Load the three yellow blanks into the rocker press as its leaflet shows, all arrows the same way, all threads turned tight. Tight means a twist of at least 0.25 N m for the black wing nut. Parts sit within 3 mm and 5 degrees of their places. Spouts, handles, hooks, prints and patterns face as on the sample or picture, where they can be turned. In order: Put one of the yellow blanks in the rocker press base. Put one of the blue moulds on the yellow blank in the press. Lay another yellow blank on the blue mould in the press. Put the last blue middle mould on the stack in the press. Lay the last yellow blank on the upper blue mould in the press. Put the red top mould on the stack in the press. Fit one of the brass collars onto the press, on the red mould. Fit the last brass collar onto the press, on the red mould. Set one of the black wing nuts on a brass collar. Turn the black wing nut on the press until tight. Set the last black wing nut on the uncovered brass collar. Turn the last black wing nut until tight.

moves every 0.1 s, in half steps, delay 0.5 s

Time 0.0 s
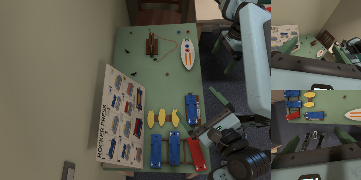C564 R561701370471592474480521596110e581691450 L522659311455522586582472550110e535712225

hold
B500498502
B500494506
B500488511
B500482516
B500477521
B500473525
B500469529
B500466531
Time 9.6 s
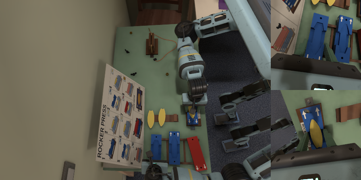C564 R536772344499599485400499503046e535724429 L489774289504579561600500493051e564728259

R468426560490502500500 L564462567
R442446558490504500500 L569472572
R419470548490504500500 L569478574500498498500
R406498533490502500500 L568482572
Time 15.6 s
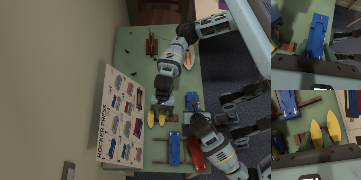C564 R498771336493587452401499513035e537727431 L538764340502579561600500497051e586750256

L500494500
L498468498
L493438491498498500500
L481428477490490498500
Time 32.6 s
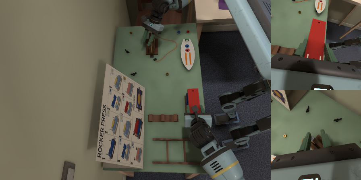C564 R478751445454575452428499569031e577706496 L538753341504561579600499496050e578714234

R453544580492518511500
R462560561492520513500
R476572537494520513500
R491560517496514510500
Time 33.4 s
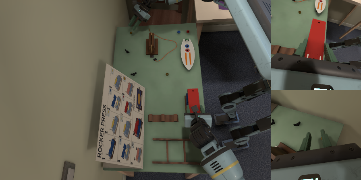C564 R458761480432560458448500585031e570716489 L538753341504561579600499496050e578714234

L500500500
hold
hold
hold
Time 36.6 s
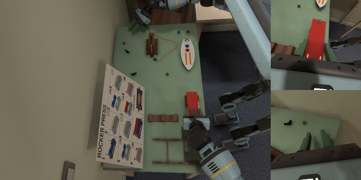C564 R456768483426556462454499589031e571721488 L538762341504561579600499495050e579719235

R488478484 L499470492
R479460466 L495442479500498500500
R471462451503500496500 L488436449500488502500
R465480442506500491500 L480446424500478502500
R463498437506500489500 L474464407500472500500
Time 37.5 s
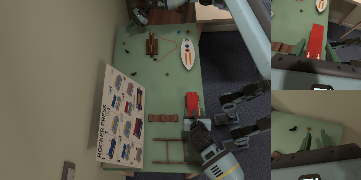C564 R452762476427557462454499589031e568718487 L536752335501561579600499499063e582714231

R500512498 L476492421500474500500
L487498453500484500500
hold
L500500500
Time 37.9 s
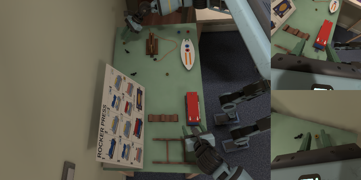C564 R445765464432565465454499589031e559718480 L530746314484561577598499521063e597708221

hold
R500500500
R498508500
R494516497
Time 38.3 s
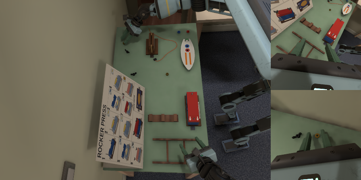C564 R445769463434567466454499589031e558719479 L526745297470561573592499538063e607704217

R492520497
R494518497498500500500
R498512500
hold
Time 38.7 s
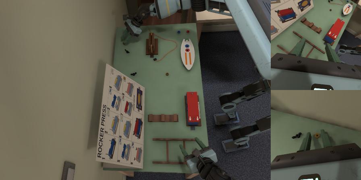C564 R445769463434567466454499589031e558719479 L526745297470561573592499539063e607704216

R500500500
hold
R500500500500500500469
hold
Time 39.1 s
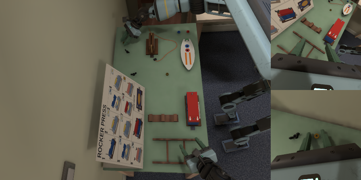C564 R444773463434566465454500589031e556721476 L526745297470561573592499539063e607704216

hold
hold
R500494500
R503468496
R508438489
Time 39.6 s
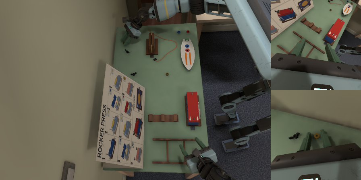C564 R444773463434566465454500589024e556721475 L526745297470561573592499538063e607704216

R527426468500492500500
R547434445500482500500
R564452429500480500500
R569472422500480500500
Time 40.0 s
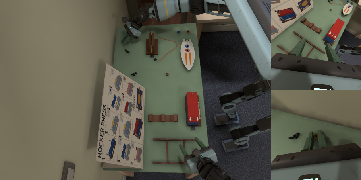C564 R444773463434566465454500589015e556721476 L526745297470561573592499538063e607704216

R574486419500478500500
R574490417498478500500
R574494417498480500500
R572494418500480500500
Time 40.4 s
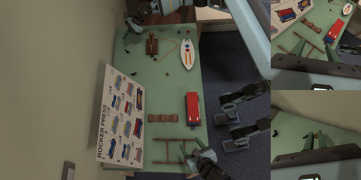C564 R450759456436566462449500586015e561715484 L526745297470561573592499538063e607704217

R574494417500478498500e516486513
R574492419500480498500
R574492417500480500500
R574494419498480500500
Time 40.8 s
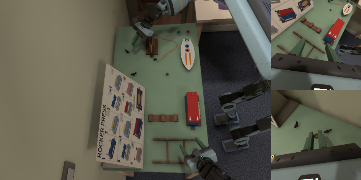C564 R465755439442567453436499577015e570711491 L526745297470561573592499538063e607704216

R574492419498478500500
R574492419500478500500
R574492419500480500500
R574494419500480500500
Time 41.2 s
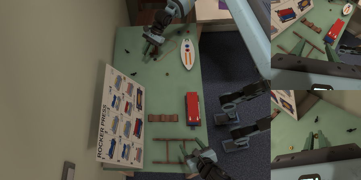C564 R481753421450567445426499567015e573709493 L526745297470561573592499538063e607704217

R574492419500480500500e478512484
R574492421500480500500
R576492419500480500500
R576494419498480500500
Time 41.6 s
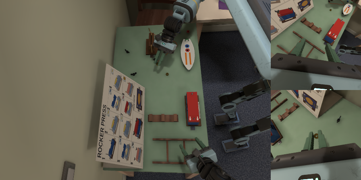C564 R497752403459567438416499555015e573710493 L526745297470561573592499538063e607704217

R574494421498480500500
R574496421500480498500e459530455
R568504428500480498500e461528453
R556510442500480500500
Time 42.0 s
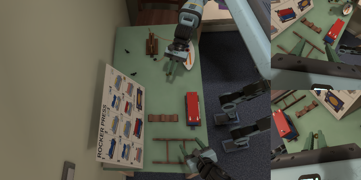C564 R513751386468567433409498542015e569713490 L526745297470561573592499538063e607704217

R532508467
R510502489
hold
hold
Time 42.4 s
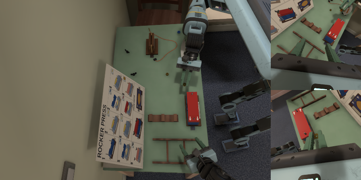C564 R530750368479567429404499528015e561720481 L526745297470561573592499538063e607704217

hold
R500504500
R500510500
R500512500
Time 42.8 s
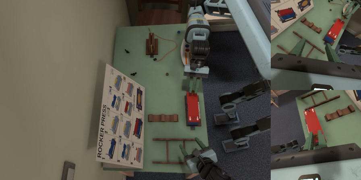C564 R537751360485567428402499519015e557724475 L526745297470561573592499538063e607704217

R498512500
R498510500
R500510500
R500512500
R500512500
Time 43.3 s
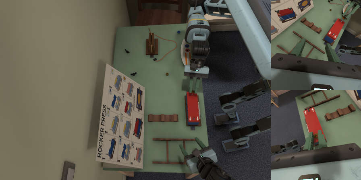C564 R537752360485567428402499519015e557724475 L526745297470561573592499538063e607704216

R500512500
R500508500
R500504500
hold
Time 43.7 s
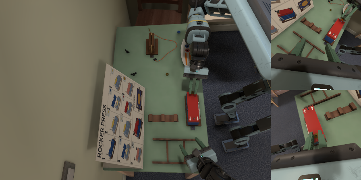C564 R537755360485567428402499519015e558725475 L526745297470561573592499539063e607704217

hold
R500500500500498500515
hold
hold
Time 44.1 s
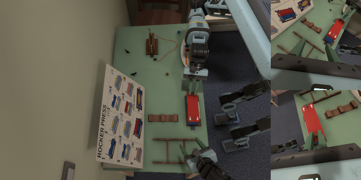C564 R537757360485567428402499519015e559726475 L526745297470561573592499539063e607704216

hold
R498494502 L499498504
R491470507 L496488526
R478448513500504500500 L492478551
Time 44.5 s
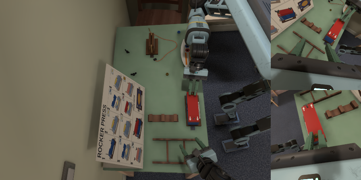C564 R537757360486567427402499518021e559726475 L526745297470561573592499539063e607704217

R449456528498514502500 L490486577500502500500
R422476542496524501500e514472527 L487502595500504500467
R411498550496530501500e518480527 L484510601502504500500
R409512552496532501500e521492522 L486514601502504500500e424516543
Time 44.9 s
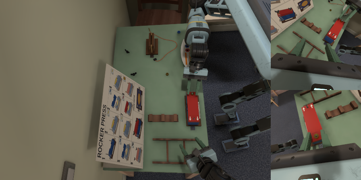C564 R537756360486567428402499518030e559726476 L525744298470561573592499539063e607704217

R411522552496534501500e520500515 L486518599502504502500e426516547
R411522552495534503500 L486516599502504502500e426516555
R411524552495532503500 L486518599502504500500
R409522552495532503500 L486516601500504500500
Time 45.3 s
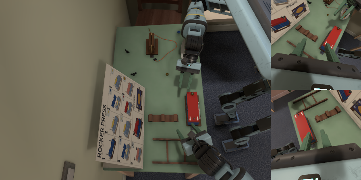C564 R524748367476566429405499531030e559720479 L523742315471561574593499537052e596706221

R411524552497532504500 L486518601500504500500
R411522552497532504500 L486518599502506502500
R413522553497532504500 L484518597e447518577
R413522553497532504500 L484516599502504500500e451514581
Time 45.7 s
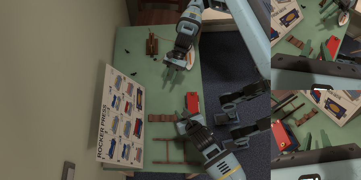C564 R502753380456562435417499555030e564720483 L519747340474560576594499533030e576711234

R414526553497532504500 L486516599502504500500e456516584
R417528551497534506500 L486518597502504500500e462516585
R428532545497532506500 L486522597502504500500
R441534537497530506500 L487528595502504502500
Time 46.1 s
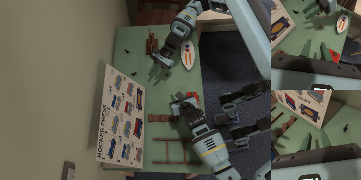C564 R485757390442560444430499572030e564722482 L516750359476559577595500530030e566715246

R468522521499520504500 L488542587502504502500
L488556575502504502500
L492568551502504500500
L496568526502504500500
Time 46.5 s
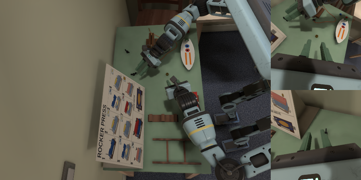C564 R467762401429557459449499586030e562727478 L513754381479558578596499527030e556718265

L499544508
L500516500
R500500500
hold
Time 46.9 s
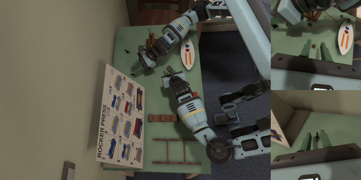C564 R461766405423555467460499592030e562732474 L511764399481557580597500523030e553724284

L498502500
L497508504
L499516508
L499518508
L497518506
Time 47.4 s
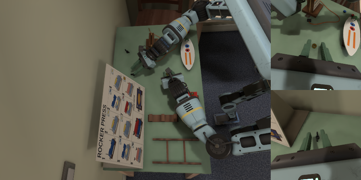C564 R461766405423555467460499592030e562733474 L510772401482557580598500522030e554729289

L497512504
hold
hold
hold
